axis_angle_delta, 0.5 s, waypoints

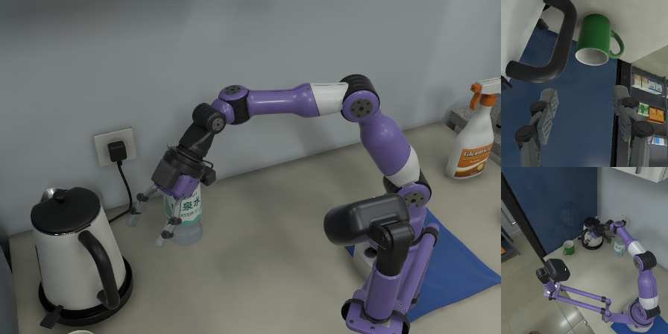R 378 306 236, 29 59 -75, -95 26 -17, 51. Camera 3 816 846, 28 -74 -62, -93 -36 1

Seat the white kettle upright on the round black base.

done
